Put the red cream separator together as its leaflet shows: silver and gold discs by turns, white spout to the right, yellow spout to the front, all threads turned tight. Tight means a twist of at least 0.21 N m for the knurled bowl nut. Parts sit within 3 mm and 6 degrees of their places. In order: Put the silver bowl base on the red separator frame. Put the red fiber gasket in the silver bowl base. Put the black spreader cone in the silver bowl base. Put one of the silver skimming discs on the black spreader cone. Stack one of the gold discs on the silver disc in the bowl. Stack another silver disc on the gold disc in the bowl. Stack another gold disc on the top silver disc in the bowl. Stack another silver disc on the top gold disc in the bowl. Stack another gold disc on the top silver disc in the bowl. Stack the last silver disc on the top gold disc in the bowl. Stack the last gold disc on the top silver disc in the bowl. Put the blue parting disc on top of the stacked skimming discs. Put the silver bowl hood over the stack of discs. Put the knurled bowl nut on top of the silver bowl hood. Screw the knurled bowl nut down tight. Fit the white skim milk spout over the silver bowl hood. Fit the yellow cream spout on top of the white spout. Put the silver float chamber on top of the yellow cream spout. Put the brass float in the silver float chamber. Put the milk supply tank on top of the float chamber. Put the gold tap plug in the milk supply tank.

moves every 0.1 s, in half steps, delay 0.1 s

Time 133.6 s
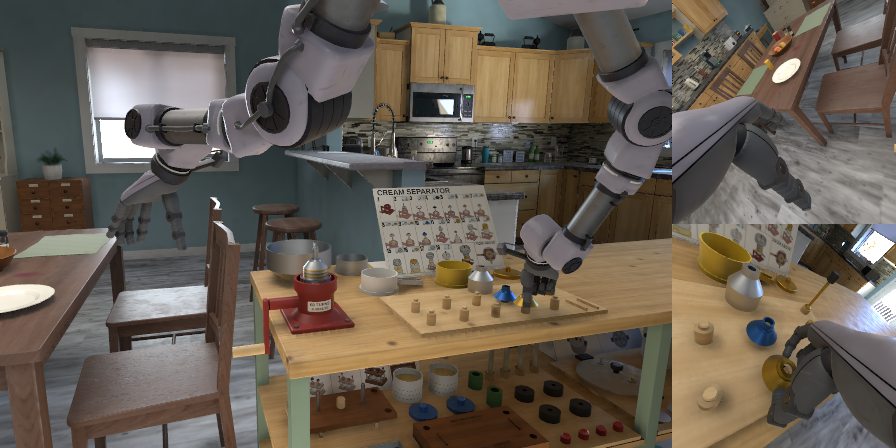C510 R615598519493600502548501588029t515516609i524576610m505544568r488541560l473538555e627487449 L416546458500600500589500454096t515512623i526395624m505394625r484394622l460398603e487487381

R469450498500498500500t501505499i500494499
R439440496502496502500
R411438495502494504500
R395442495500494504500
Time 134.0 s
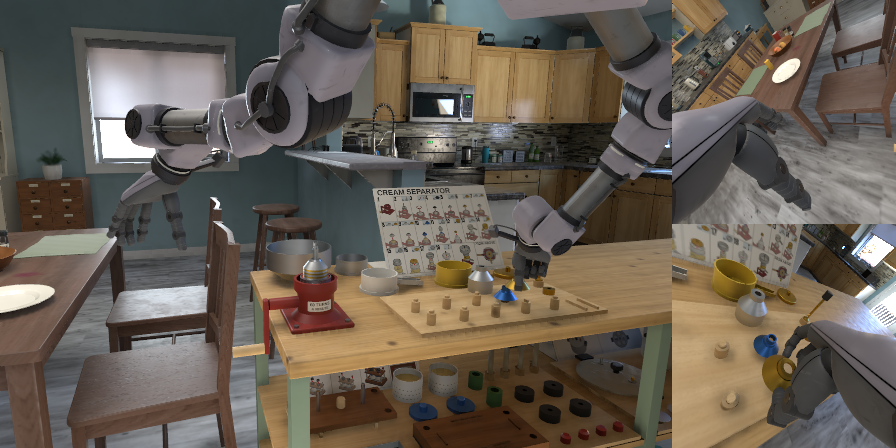C510 R609588519493600503546501589029t515516608i524576610m505544567r488541560l473538555e634481451 L416546458500600500589500454096t515512623i526395624m505394625r484394622l460398603e487487381

R380444495500492504500
R376448495500492504500
R378454495500492504500
R378458495500494504500
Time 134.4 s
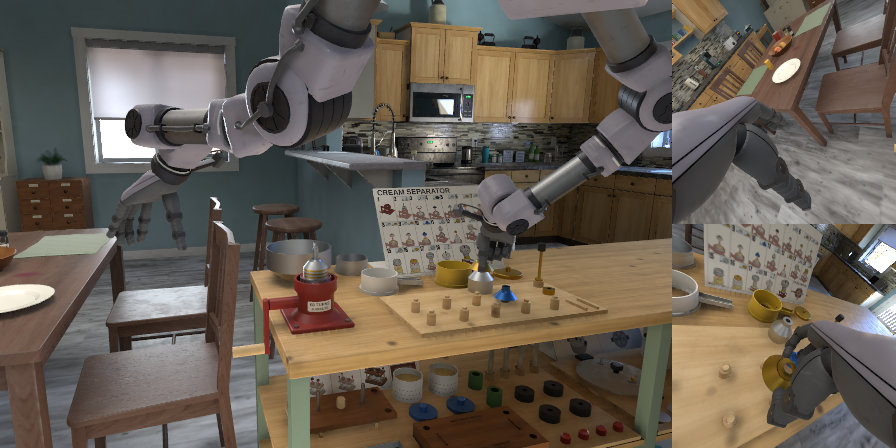C510 R586577518490599503542501591029t516516608i524576610m505544567r488541560l473538555e632481452 L416546458500600500589500454096t515512623i526395624m505394625r484394622l460398603e487487381

R378460495500494504500
R378462495500492504500
R374464496500492504500
R372468494500492504500
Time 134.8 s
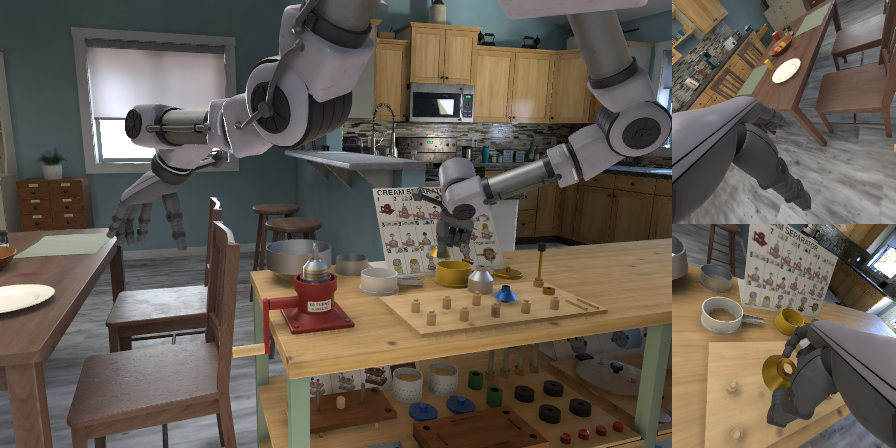C510 R557567517487599503536502593029t516516608i524576610m505544567r488541560l473538555e622492449 L416546458500600500589500454096t515512623i526395624m505394625r484394622l460398603e487487381

R374470494500492504500
R376472495500492504500
R372474496500492504500
R374478496500494504500
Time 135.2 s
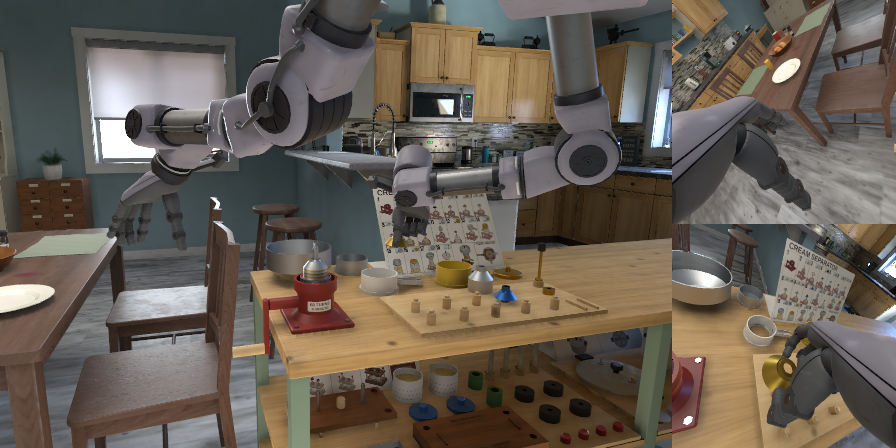C510 R531561516484599502531503595029t516516608i524576610m505544567r488541560l473538555e601504444 L416546458500600500589500454096t515512623i526395624m505394625r484394622l460398603e487487381

R372480494500494504500
R372484494503492506500
R374488496503492506500
R378494495500492504500
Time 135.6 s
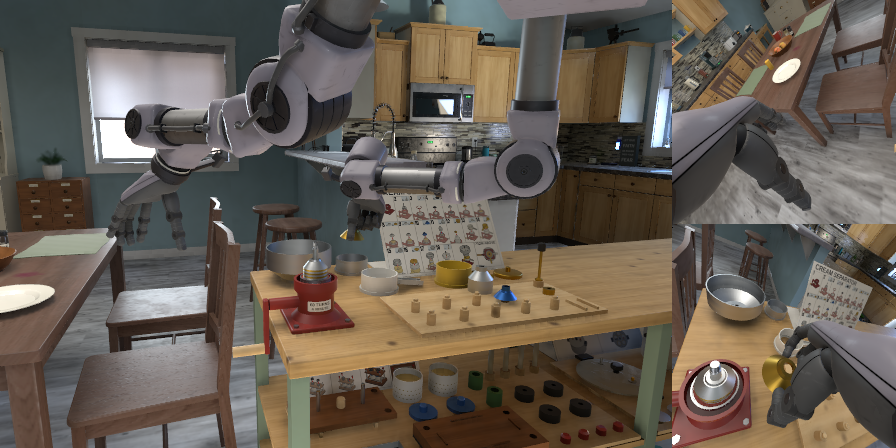C510 R504557515481598503526502596029t516516608i524576610m505544567r488541560l473538555e576509440 L416546458500600500589500454096t515512623i526395624m505394625r484394622l460398603e487487381

R403500496500494504500
R431506497
R468508498500498502500
hold
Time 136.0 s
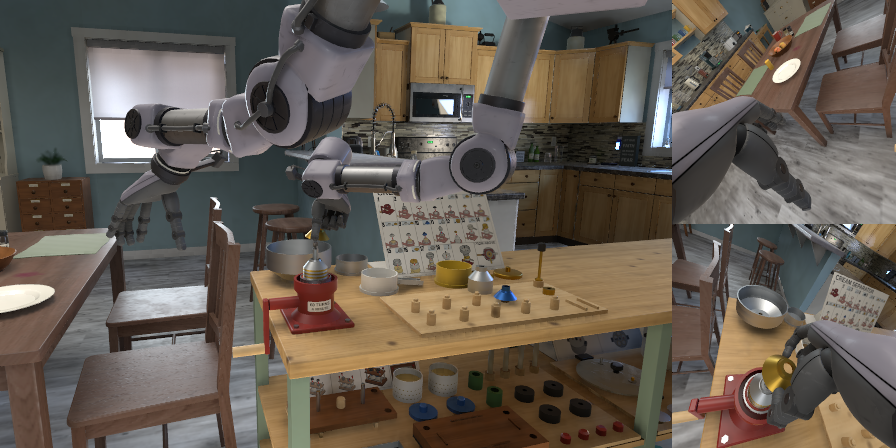C510 R486557514480598502523503597029t516516608i524576610m505544567r488541560l473538555e557508440 L416546458500600500589500454096t515512623i526395624m505394625r484394622l460398603e487487381

R500500500
hold
hold
R500504500
R500510500
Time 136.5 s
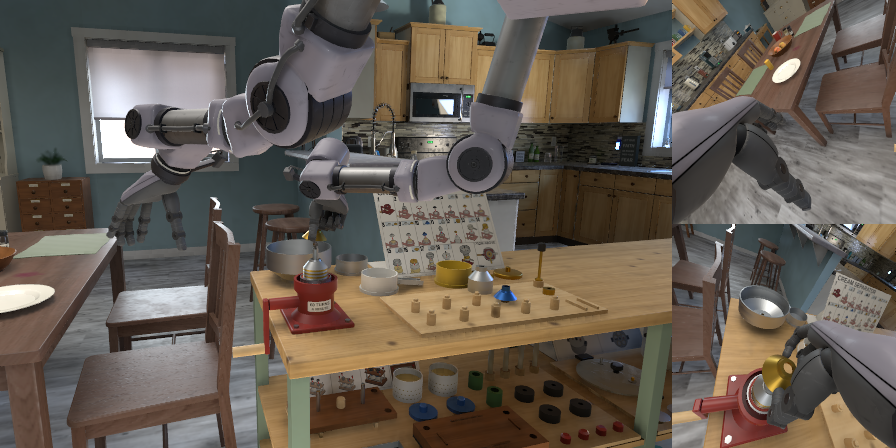C510 R486558514479598502522503597029t516516608i524576610m505544567r488541560l473538555e556508440 L416546458500600500589500454096t515512623i526395624m505394625r484394622l460398603e487487381

R500524500
R500536500
R500542500
R500544500
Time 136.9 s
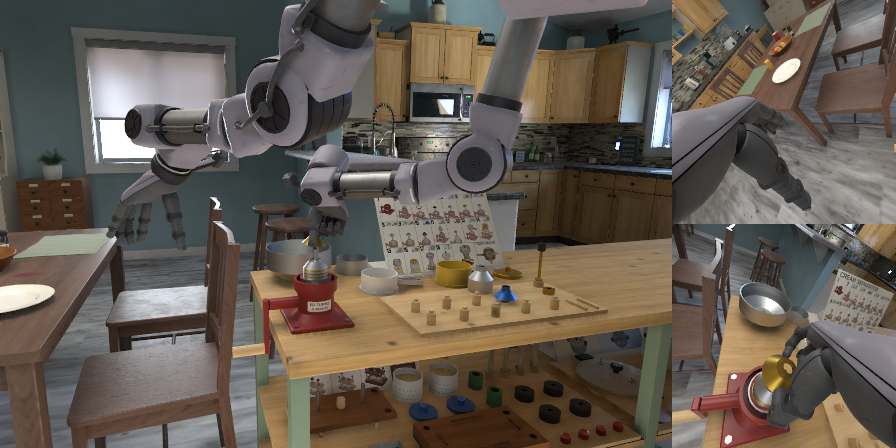C510 R486562514479598502522503597029t516516608i524576610m505544567r488541560l473538555e556508440 L416546458500600500589500454096t515512623i526395624m505394625r484394622l460398603e487487381

R500542500
R502538500t500504500i500496499
R502522500t500501500i500498500
Rt500499500i500501500
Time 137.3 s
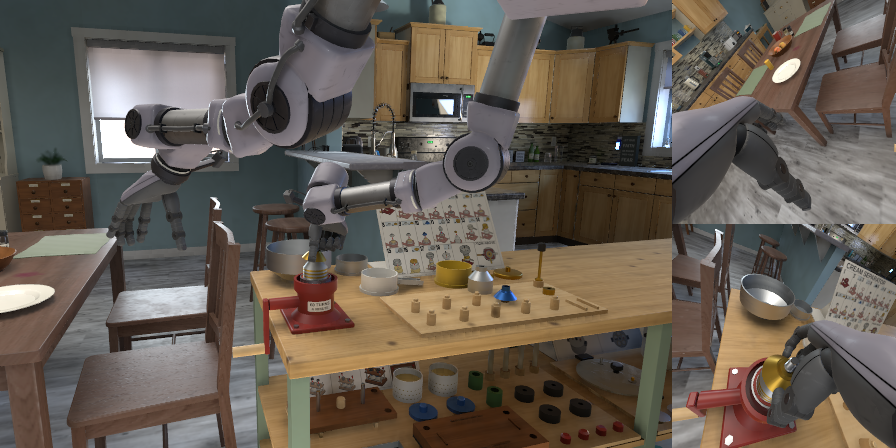C510 R486571514479598502522503597029t515516608i524576610m505544567r488541560l473538555e555508441 L416546458500600500589500454096t515512623i526395624m505394625r484394622l460398603e487487381

hold
Rt500499500i500501500
Rt500498500i500501501
Rt500496502i500504504
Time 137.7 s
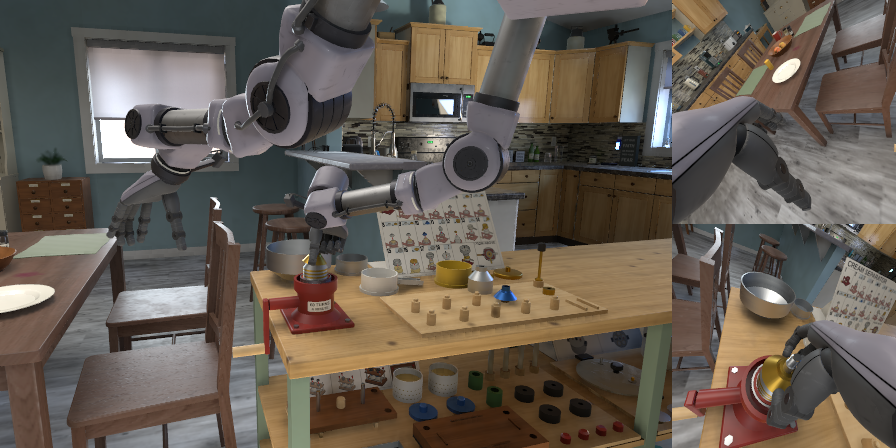C510 R486572514479598502522503597031t515515608i524577610m505544567r488541560l473538555e555508441 L416546458500600500589500454096t515512623i526395624m505394625r484394622l460398603e487487381

Rt500493507i500507508m500500502r500499502l500500501
Rt500495507i500504506m500500504r500499504l500499503
Rt500498504i500501502m500500505r500499504l500499504
Rt500501501m500500504r500500503
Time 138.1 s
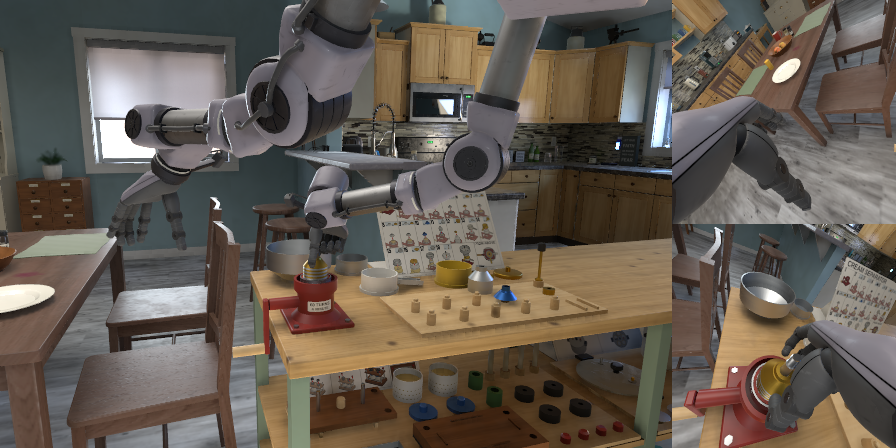C510 R486572514479598502522503597040t515509614i524584617m505544569r489540562l473538556e555508441 L416546458500600500589500454096t515512623i526395624m505394625r484394622l460398603e487487381

Rm500500503r500500502l500500502
hold
Rr500500501
hold
R500496500
